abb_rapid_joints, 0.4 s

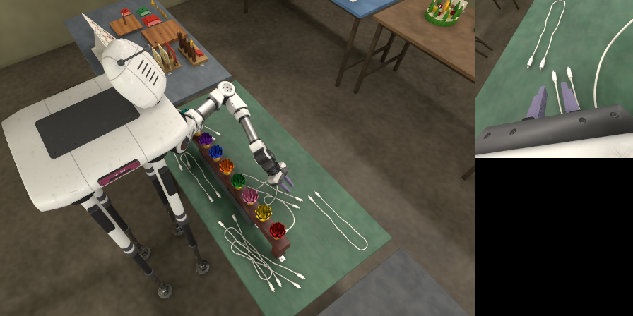R joints -25 88 111 124 141 44 -57, 612 -360 878, 30 -62 -73, -90 -43 -1, 28. Torso joints 690. Base. Camera -20 -858 2248, 32 47 -82, 81 -58 -2
MoveAbsJ [-25.1,87.9,110.5,124.4,140.9,44.0,-57.4], vmax, fine, tool0;
g_MoveTo 28.5;
Set_torso [689.9];
Set_base [0.0,0.0,0.0];

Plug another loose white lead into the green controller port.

MoveAbsJ [-26.2,83.5,112.2,123.2,146.4,43.7,-58.1], vmax, fine, tool0;
